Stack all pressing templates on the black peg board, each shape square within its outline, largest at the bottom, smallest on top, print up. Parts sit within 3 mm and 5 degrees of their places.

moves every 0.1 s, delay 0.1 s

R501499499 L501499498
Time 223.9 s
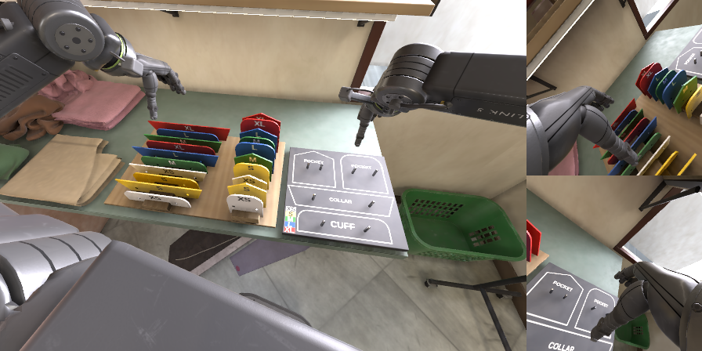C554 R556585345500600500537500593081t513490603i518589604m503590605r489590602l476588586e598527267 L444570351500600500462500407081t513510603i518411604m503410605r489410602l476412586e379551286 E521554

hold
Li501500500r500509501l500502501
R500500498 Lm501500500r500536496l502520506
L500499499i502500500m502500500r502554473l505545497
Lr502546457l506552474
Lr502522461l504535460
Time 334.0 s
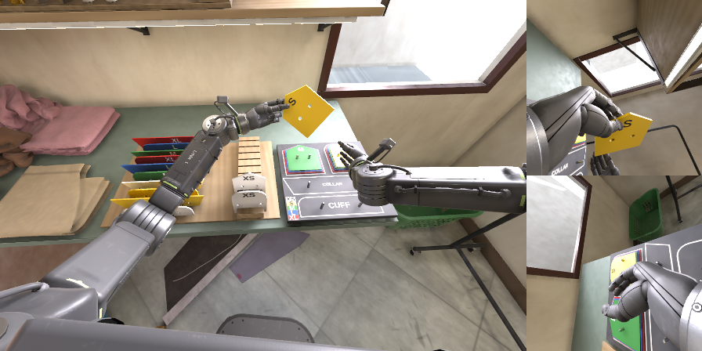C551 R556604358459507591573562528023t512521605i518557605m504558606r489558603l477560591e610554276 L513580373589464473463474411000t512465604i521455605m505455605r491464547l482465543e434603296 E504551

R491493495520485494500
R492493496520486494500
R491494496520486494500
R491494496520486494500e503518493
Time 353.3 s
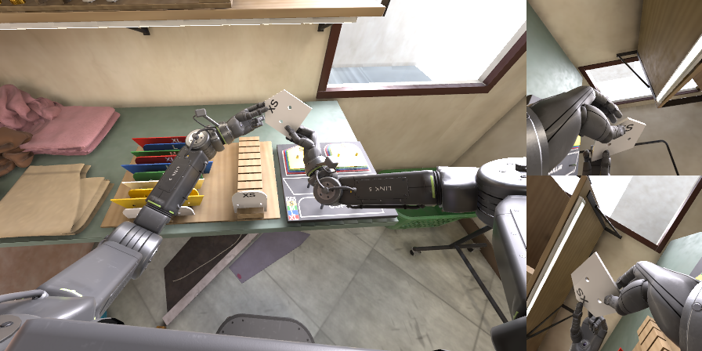C551 R515590361418473550552500585000t516534603i518546606m502541604r491538601l477540592e594567290 L497582371586452485469474409014t512475604i519448606m506448605r491465551l482467546e426610286 E504551

R501501500498500501500 L463526473509497511500t500499500l500500501
R503503501495500502500 L469523457512496516500r500501503
R506506503492500504500t500531481 L477519446514495519500
R508509505489499506500 L481516442514495520500l501501502
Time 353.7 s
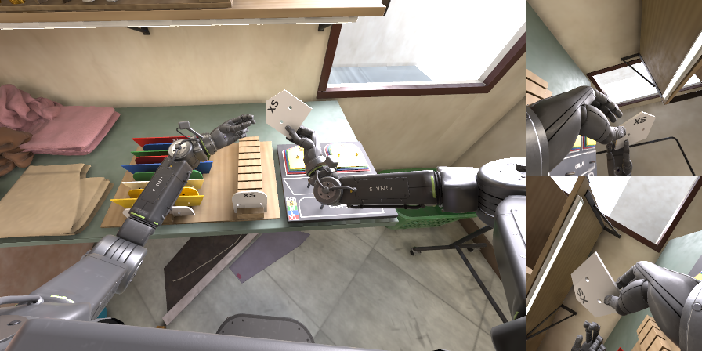C551 R516591362418474551552503585000t516534603i518546606m502541604r491538601l477540592e594567289 L486591363592465484476479405014t512474604i520447606m506448605r492467554l482467547e414614275 E504551

R510512507486499508500 L484515443514495521500r500499501
R512514508483499509500 L485513447512495522500l500500501
R512514509482500509500 L486512452511494522500l500500501
R512514509481500509500t499531481i497473485r500498499 L487510456509493522500
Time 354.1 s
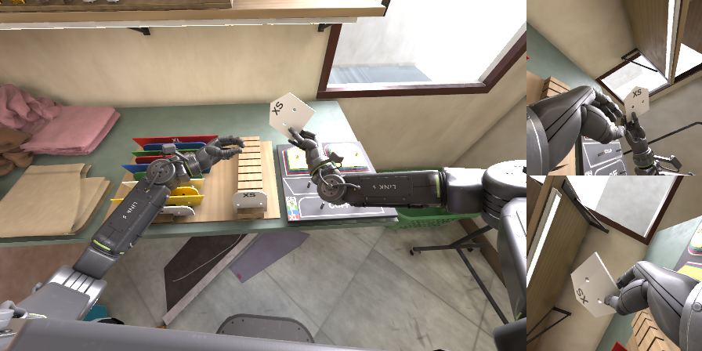C551 R519595365420475554550521584000t515534603i518546606m502541604r491538601l477540592e596566288 L480597346599490488486489402014t512474604i520447606m506448605r492466555l482467549e398610261 E504551

R512514508481501510500 L488510461508492523500
R512515508481502510500 L490511464507492523500
R511515507481503510500 L494518468506493521500
R510514507480503510500e501492501 L499525472505494518500
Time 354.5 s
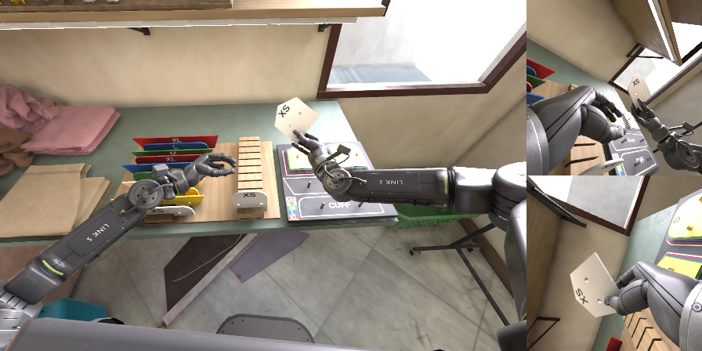C551 R523599367423477559548541578000t515534603i518545606m502541604r490538601l477540592e598566287 L476602335599514496497495400014t512474604i520447606m506448605r492466555l482468550e385599256 E504551

R510513506480504510500e500490502 L504528481504495512500
R510513506480505510500e499489503 L506526489502497507500
R509513505481507510500t498531481 L505517495
R507512505481509510500 L503509498500500502500
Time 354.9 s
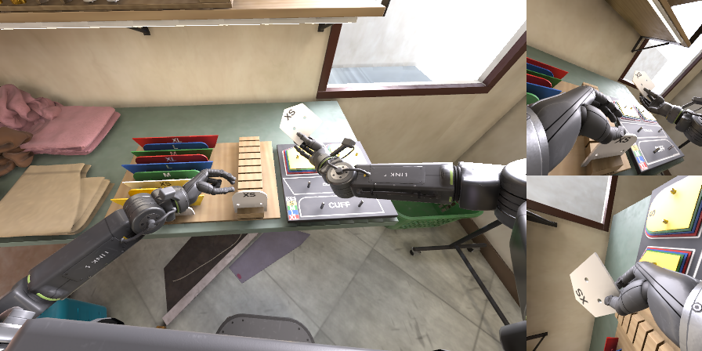C551 R526604370428482567544563564000t515534603i518545606m502541604r490538601l477540592e598563288 L476610329595530503504500400014t512474604i520447606m506448605r492466555l482468550e385602248 E504551

R505511504481510509500
R504509503481511509500 L500500499
R503508501482513508500
R502507501483514507500
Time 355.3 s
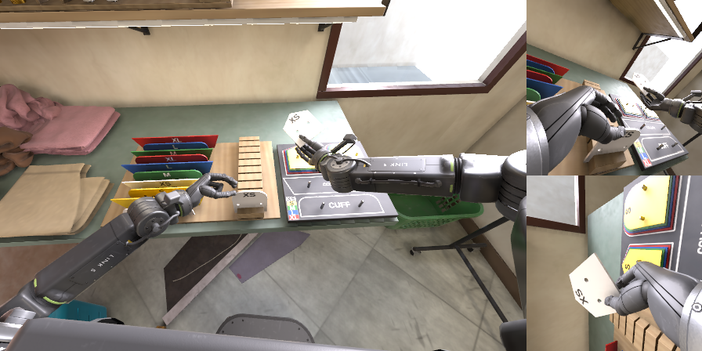C551 R529609372437490577542579544000t514534603i518545606m502541604r490539602l477540592e597560289 L477613328595531503504500400014t512474604i520447606m506448605r492466555l482468550e386603247 E504551

R500506500484515506500
R499505499484516506500
R498505498485516505500
R498506498485517505500
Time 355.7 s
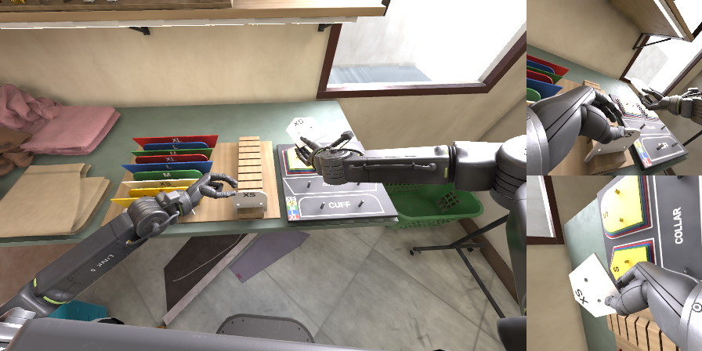C551 R529612373453502588540590519000t514534603i518545606m502541604r490539602l477540592e592555293 L477613328595531503504500400014t512474604i520447606m506448605r492466555l482468550e386603247 E504551

R497508498485516505500t498531481i497473485m503491495
R498511498485516505500
R498515499486515505500
R498519499486515504500
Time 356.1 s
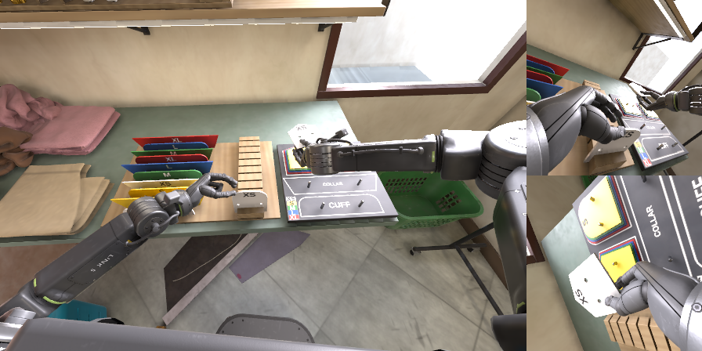C551 R529615373467514594536593499000t514534603i518545606m502541604r490539602l477540592e588554296 L477613328595531503504500400014t512474604i520447606m506448605r492466555l482468550e386603247 E504551

R499525499488513504500
R499528499490511503500
R499528498494507502500
R500523499497504501500
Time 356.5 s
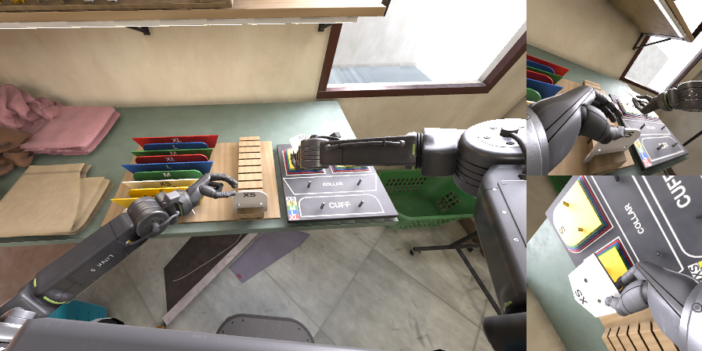C551 R529623373481526595530593480000t514534603i518545606m502542604r490539602l477540592e582557299 L477613328595531503504500400014t512474604i520447606m506448605r492466555l482468550e387603247 E504551

R500515498
hold
Rt497531482
hold
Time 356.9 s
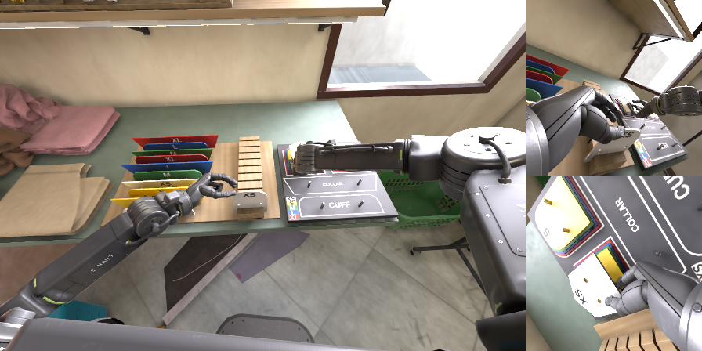C551 R529629373484529594528593477000t514534603i518545606m502542604r490539602l477540592e580560299 L477613328595531503504500400014t512474604i520447606m506448605r492466555l482468550e386603247 E504551

R501499499
hold
hold
hold
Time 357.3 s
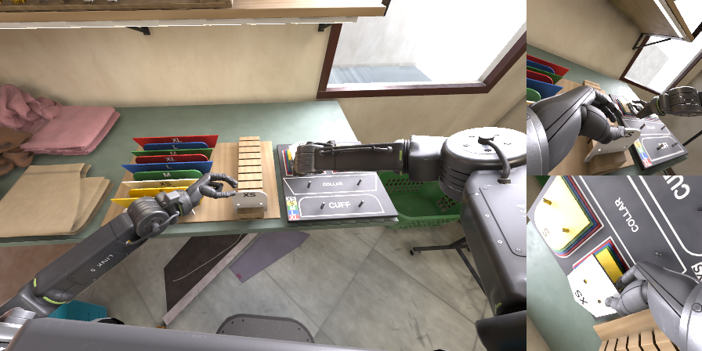C551 R529629373484529594528593477000t513533604i518544606m502542604r490539602l477540592e580560299 L477613328595531503504500400014t512474604i520447606m506448605r492466555l482468550e386603247 E504551

R501499499 L501500499
hold
hold
R501499499 L501499499
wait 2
R501499499497501501500 L505504499
R501500500495502502500 L508510498501499500500
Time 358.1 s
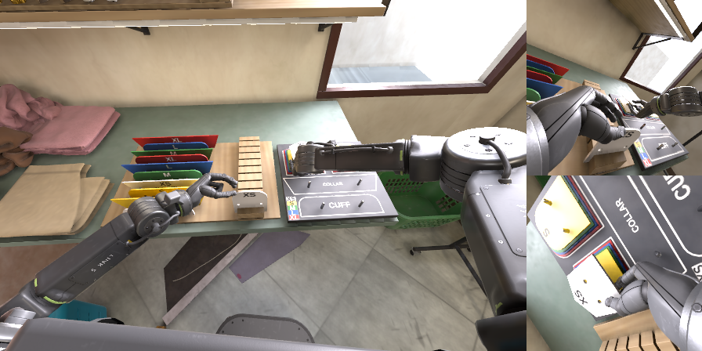C551 R529629373484529594528593477000t513533604i518544606m502542604r490539602l477540592e580560299 L477613328595531503504500400014t512474604i520447606m506448605r492466555l482468550e387603247 E504551

R500503500493502503500 L511516498
R500506500493502503500 L512518499t500497500i500504500m500503500
R500506499491501502500 L513516500t500495500i500506500m500506500
R500504500489501500500 L514511500500500500500t500495500i500506500
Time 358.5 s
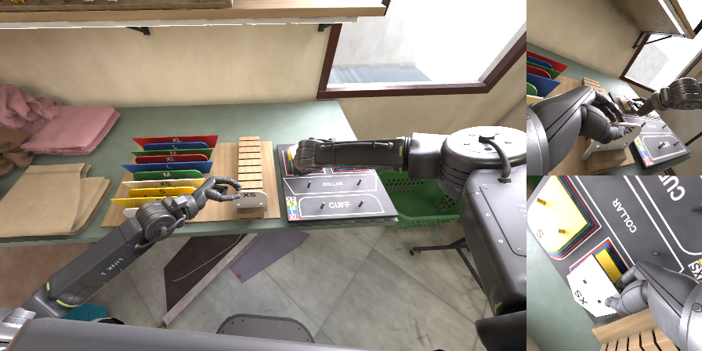C551 R529631373485535592525592469000t513533604i518544606m502542604r490540602l477540592e579560300 L480618328595531504505500400011t513473605i520449606m506449606r492466555l482468550e391608246 E504551

R500502500487500499500 L510506499t500495500i500507500m500506500
R501501500485500499500 L506502499t500495500i500506500m500506500
R501501500483500499500 Lt500495500
R500501501482500499500 Lt501486494i498508496m499506496r500500499
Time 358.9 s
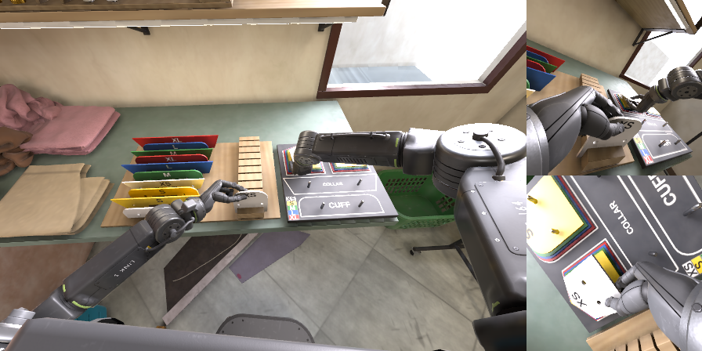C551 R530632373486547587525587458000t512533604i518544606m501542605r490541602l477540592e577559301 L483620328595531504505500400002t513469605i521455606m506455606r492466555l482468550e394610246 E504551

R500502501483500499500 Lt503472485i496513493m498512491r500500497l500499498
R500502500485500500500t500525488i498482491m503491495r501494497 Lt506463475i494518489m498517487l501500498
R500502500489500500500t499510497i499494498m501497499r500498499 Lt506464477i494517490m498516489l501499498
R500501500492500499500t500501500i500501500m499501500r500501500 L500498499t506463477i493519490m497517489r500500498l501499498
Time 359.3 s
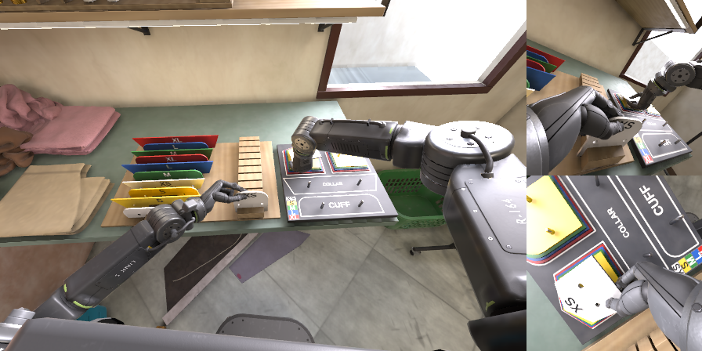C551 R530633374486563576526577441000t511531604i518542605m503542605r489543603l477540592e572560303 L483620329595531504505500400000t513467604i521457605m506456605r492466553l482467548e394611247 E504551

R500501500494500499500t500501499i500502500m498502500l500502500 L500492499t506464478m498518489r500500498l500500498
R501500500495500499500t500501499i500501500m499503500r500502500l500503500 L500483499r500500498l500500498
R501499499496500499500t500502499i500504501m499504500r500503500l500503500 L499470499
R501498498497500499500t501500499i500508499m499508500r500506500l500506500 L495462499r500500498l500500498
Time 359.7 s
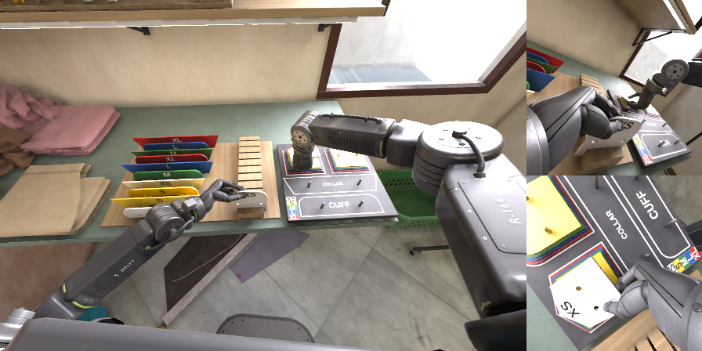C551 R529633373486568572526573437006t511526605i518545606m501544605r489544603l477542592e571560303 L483618328595531504505500400000t512467604i521457606m505456605r492466551l482467546e394611246 E504551

R501498493t501499499i500511499m500507500r500508499l500509500e499496501 L482460498
R501499488t502498499i500511498m501506500 L467463498
R501499484t501499500i500504499m501502500l500506500 L456466500500501498500r500499498l500499499
R501499482t501501501i500498500m502501501l500504500 L456466506499502495500
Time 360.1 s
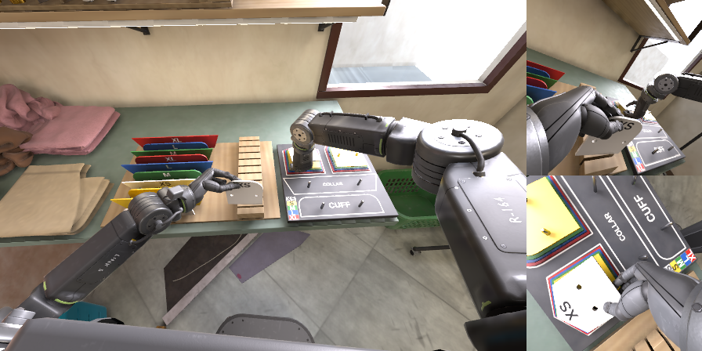C551 R530633371486570570526571435016t512525604i518556605m501552605r489552602l477551592e571559303 L476605328595531504505500400000t512467604i521457606m505456605r492466549l482467544e384601247 E504551

R502499482 L475464520497502489500
R502497484 L499461534496503485500
R502488489m501500500 L522462543495503481500
R502475493i500499500 L536464545495504480500r500499499l500499499
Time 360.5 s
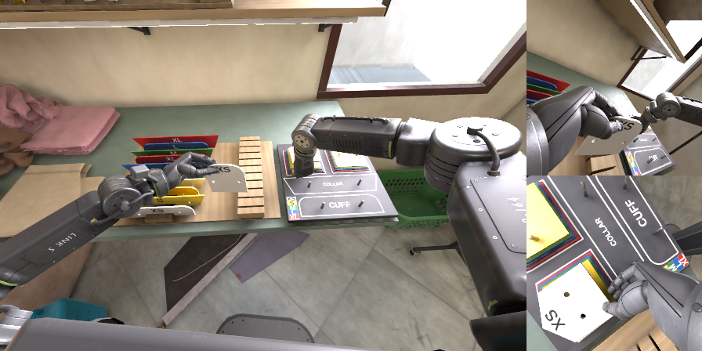C551 R530632367487570571527571435014t513526605i518553605m503552606r489553602l477554592e575558302 L469595334598522502502497400000t512466604i521457606m505456605r492465548l482466543e378589253 E504551

R502462496502498500500 L544468544494505479500
R504455497506496500500t500501500e515473494 L546471542493505478500
R506460497511493499500 L544475540492505478500
R509469496515490498500t500498500i500502500m500502500r500502500l500503500 L540479539492504477500
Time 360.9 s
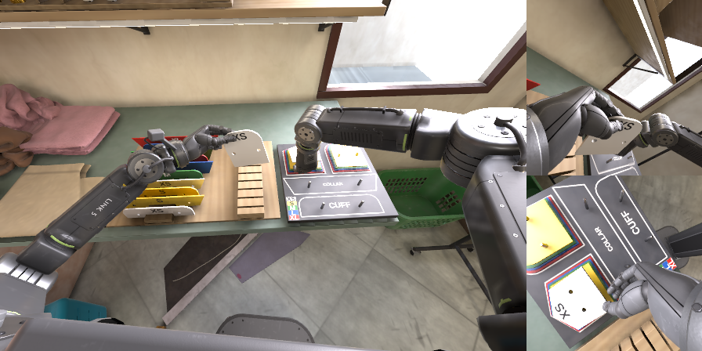C551 R530621365485567573528573438013t513526605i518552605m504552606r489553602l477554592e580549299 L482582350600496495494489401000t512466604i521457606m505456605r492464547l482465542e396602272 E504551

R510478496518488498500t500494500i500506500m500506500r500506500l500506500 L537484536492504477500
R510484495520487498500 L534488534491503477500
R510487495520487498500 L531491532491503477500
R509488495520486498500 L529492531490503477500
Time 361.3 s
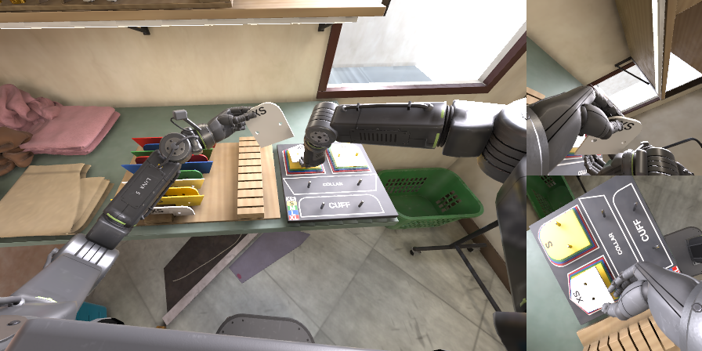C551 R533613364476552582537583458023t513522605i518557605m504557606r489558602l477559592e589546295 L494576362595470491485482403000t512466604i521457606m505456605r492464547l482465542e415609282 E504551

R508489495520487497500 L527494529490503477500
R508489496521487497500 L526495527490503478500
R507490496521488496500 L522496524491503480500i494520489
R507490496521488496500 L519497520492502482500
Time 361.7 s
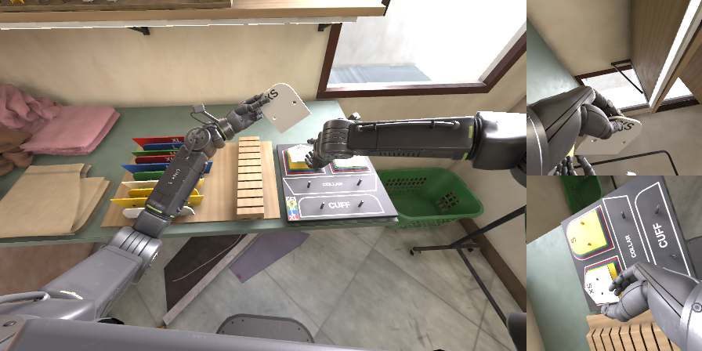C551 R535609363466536587544588481025t513521605i518558605m504558606r489559602l477560592e594546291 L500573371585449492477477405000t512466604i521457606m505456605r492464547l482465542e429612285 E504551

R506490496522488496500 L515498515494502486500
R505490497522489495500 L511499510495501489500
R504490497522490495500 L506499505
R503490498522490494500
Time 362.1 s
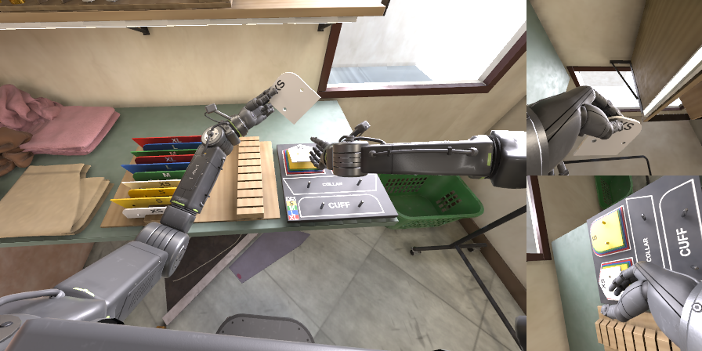C551 R537605363456516588549587509025t513521605i518558605m504558606r489559602l477560592e600549286 L505572377575434494470474408000t512466604i520456606m505456605r492464547l482465542e442612288 E504551

R503490498522490494500
R502490498522491494500
R502490498522491494500
R502491498523492494500 L500499499
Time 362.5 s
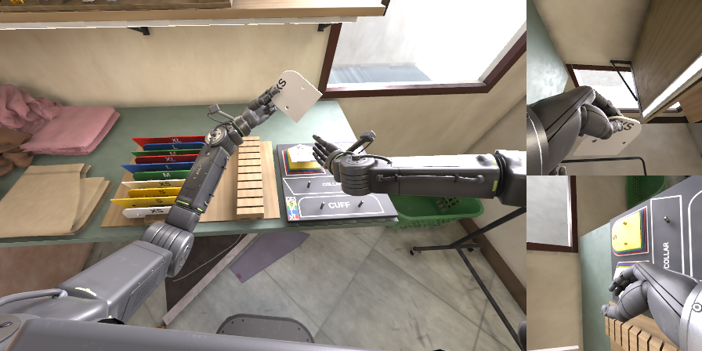C551 R538602362447499585553578535025t513521605i518558605m504558606r489559602l477560592e604554283 L506572378573432495470474408000t512466604i520456606m505456605r492464547l482465542e444612288 E504551

R501491499523492494500
R501491499523492493500
R500490499523492493500
R500490499523493493500e500512498
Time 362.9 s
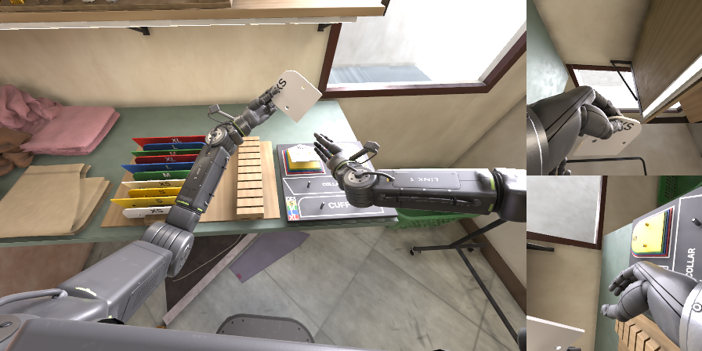C551 R538598362437481575554559560025t513521605i518558605m504558606r489559602l477560592e606561279 L506572378573432496470474408000t512466604i520456606m505456605r492464547l482465542e444612288 E504551

R499490500523493493500
R499490501523493494500
R497490501523493494500
R497488501523493494500
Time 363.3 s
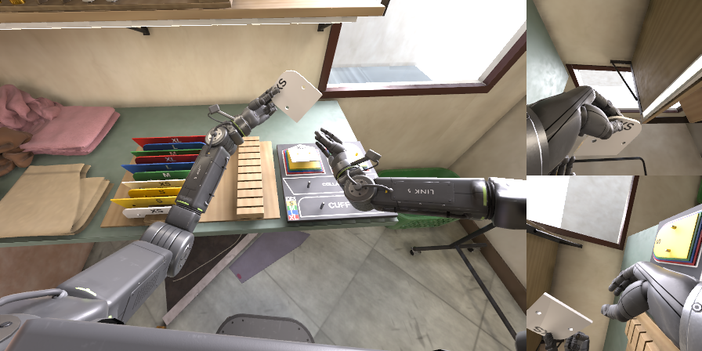C551 R538595362431469565553540575025t513521605i518558605m504558606r489559602l477560592e606564279 L506572378573432496470474408000t512466604i520456606m505456605r492464547l482465542e444612288 E504551

R495487502522493493500
R493486503521493493500
R489486505517494495500
R486487506513496496500
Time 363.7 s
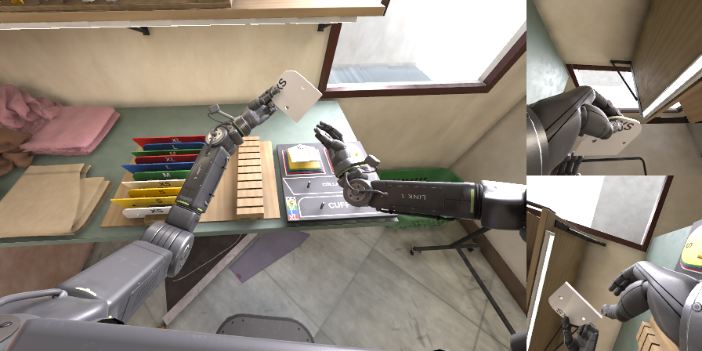C551 R536590363422460548547513587025t513521605i518558605m504558606r489559602l477560592e604567281 L506572378573432496470474408000t512466604i520456606m505456605r492464547l482465542e444612288 E504551

R489490504508498498500
R493494502
hold
hold
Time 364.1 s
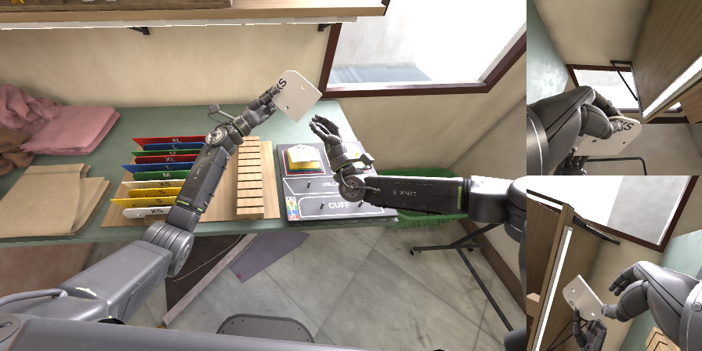C551 R533587364420458543545504589025t513521605i518558605m504558606r489559602l477560592e602568283 L506572378573432496470474408000t512466604i520456606m505456605r492464547l482465542e444612288 E504551

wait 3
R498499498 L498499499
L497499499
hold
hold
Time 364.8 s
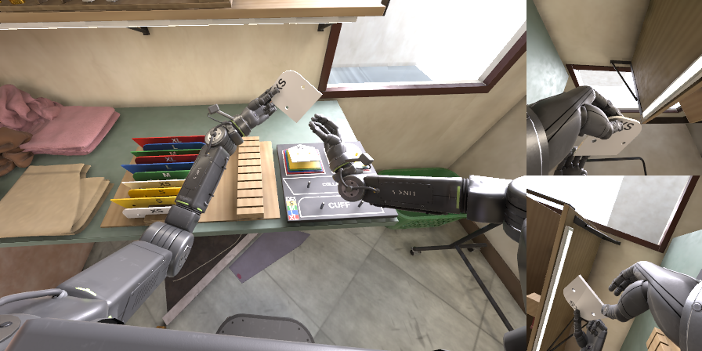C551 R533587364420458543545504589025t513521605i518558605m504558606r489559602l477560592e601568283 L506572378573432496470474408000t512466604i520456606m505456605r492464547l482465542e444612288 E504551

hold
hold
R495499501503501499500
R489498503506503499500
R479493508507503499500e480505516
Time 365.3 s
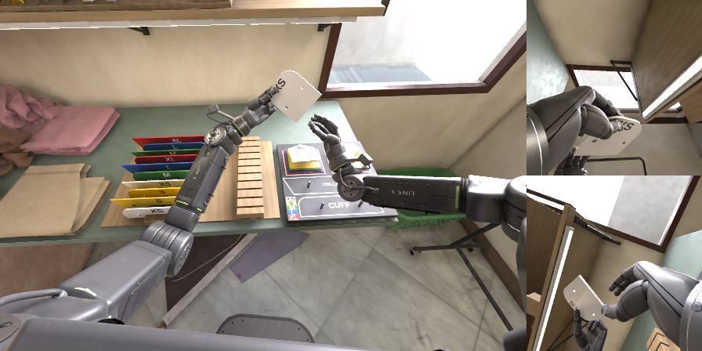C551 R532587364420457542546502589025t513521605i518558605m504558606r489559602l477560592e601568283 L506572378573432496470474408000t512466604i520456606m505456605r492464547l482465542e444612288 E504551

R472488512t500505500i500497500m500496500r501497500l500497500e477501519
R471485513503501500500t500507500i500495500m500494500r501494500l500495500
R475486511i500495500
R484490507t500506500i500495500m500494500r500494500l500495500
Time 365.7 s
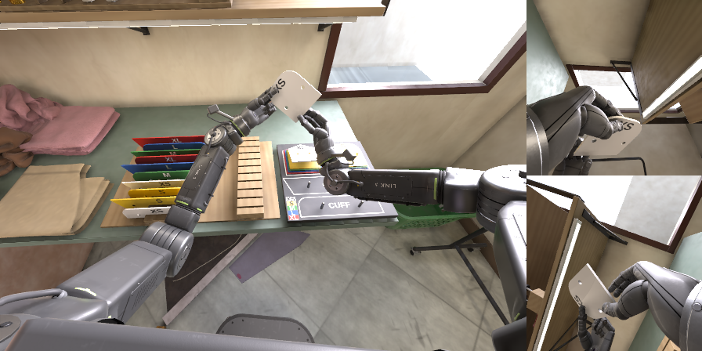C551 R523583369421455542548497588015t513526605i518554605m504553606r490554602l477556592e594569289 L506572378573432496470474408000t512466604i520456606m505456605r492464547l482465542e444612288 E504551

Rt500505500i500495500m500494500r500495500l500495500
Rt500505500i500495500m500494500r500495500l500495500
Rt500506500i500495500m500494500r500494500l500495500
Rt500506500i500494500m500494500r500494500l500495500
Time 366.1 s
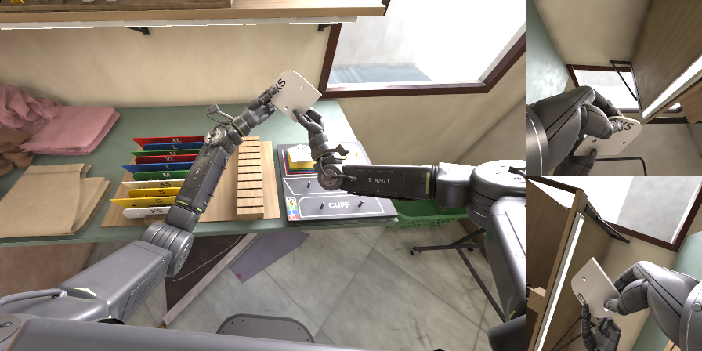C551 R521582370421455542548497588004t513531605i518549606m504547606r490549602l477550592e592568290 L506572378573432496470474408000t512466604i520456606m505456605r492464547l482465542e444612288 E504551

Rt500502500i500496500m500497500r500494500l500494500
Rt501515493i499492496m500497497r500495500l500494500
Rt503529484i499485492m500494495
Rt505538475i499480489m501491494
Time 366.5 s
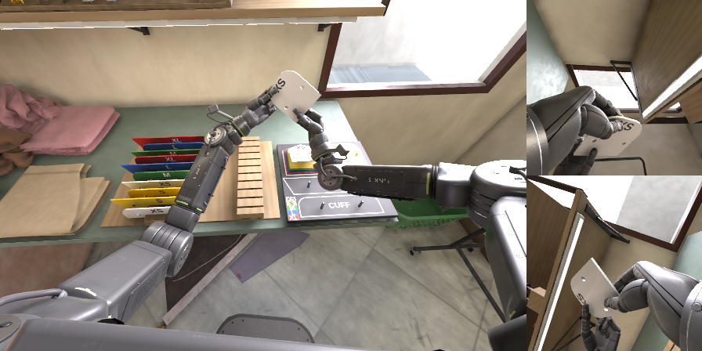C551 R521582370421455542548497588000t513534605i517547606m503544605r490542603l477544592e592568290 L506572378573432495470474408000t512466604i520456606m505456605r492464547l482465542e444612288 E504551

Rt505534477i499479489r501494497 Lt505472485i496516492m499514492
R501500499t504533479i498478489m501489495r501493496 L500499499t501490497i499506498m500505498
R502501499m499489494 L501500499t500501500i500499500m500499500
Lt500501500i500498500
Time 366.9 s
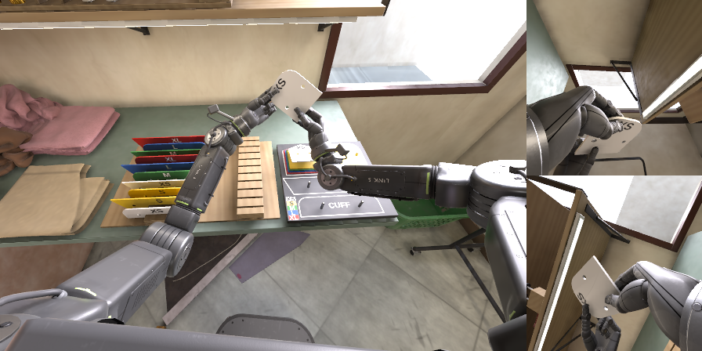C551 R521582370421455542548497588000t515536604i518548605m505544605r490540602l477542592e592568290 L506572378573432496470474408000t512468604i520456606m505456605r492464547l482465542e444612288 E504551

L501500499t500501500i500498500m500498500
Ri498477488m503492495r501497499 Lt501501500i500497500m500498500
Lt501504500i499493500m500494500r500501501l500500501
Lt501506500i500493500m500494500r500502503l501502502
